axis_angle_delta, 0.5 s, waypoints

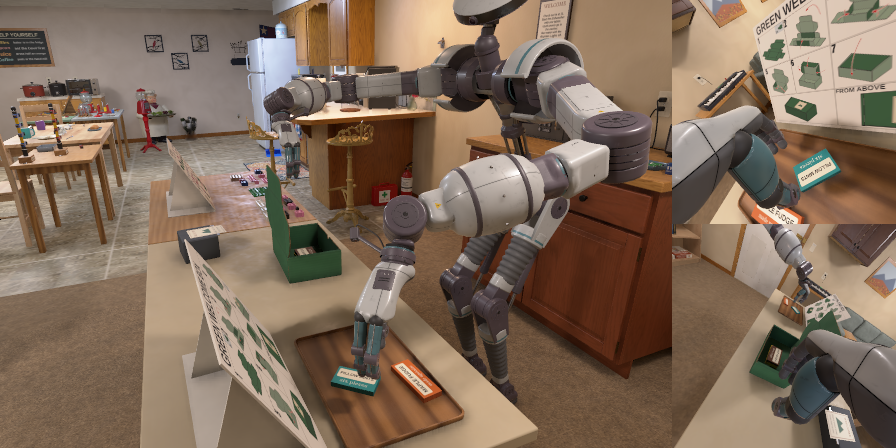R 711 -230 237, 1 0 -100, 16 99 0, 34, tips 22 31 153, 29 86 154, 6 86 155. L 817 605 83, 2 2 -100, -68 -73 -3, 66, tips 22 -15 153, 30 -101 155, 6 -101 155. Base. Camera 1126 1207 586, -35 -87 -35, -93 38 -2

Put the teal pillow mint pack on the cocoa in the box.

right position: 0.0 0.0 0.0; gripper: 3.4; thumb: 0.0 0.0 0.0; index: 0.0 0.0 0.0; middle: 0.0 0.0 -0.1
left position: 2.6 -2.5 -3.9; rotation: -0.11 -0.52 0.85 0.1; gripper: 6.5; thumb: 0.0 -0.1 0.0; index: 0.0 -0.1 0.0; middle: 0.0 0.0 0.0
base: 0.0 0.0 0.0
